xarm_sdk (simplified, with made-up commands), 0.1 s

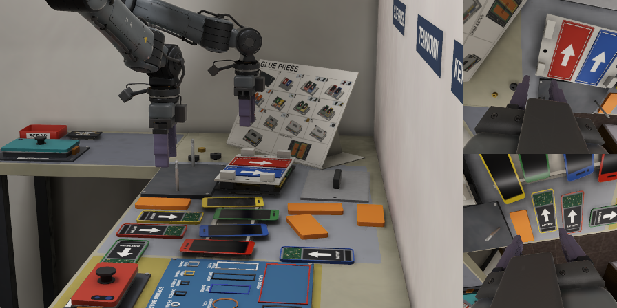R 46 -193 135, 0 0 -100, 0 -100 0, 76. L 184 196 135, 0 0 -100, -11 -99 0, 42. Base. Camera 380 -1779 556, -12 96 -25, 99 12 -1
right.set_servo_cartesian([45.9, -193.4, 134.6, 180.0, 0.0, 0.0])
right.set_gripper_position(687)
left.set_servo_cartesian([183.6, 196.4, 134.7, -179.8, 0.0, -6.3])
left.set_gripper_position(381)
base.move(0.0, 0.0, 0.0)

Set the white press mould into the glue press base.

right.set_servo_cartesian([45.4, -198.8, 131.6, 180.0, 0.0, 0.0])
left.set_servo_cartesian([184.0, 195.0, 130.7, -179.8, 0.0, -6.3])
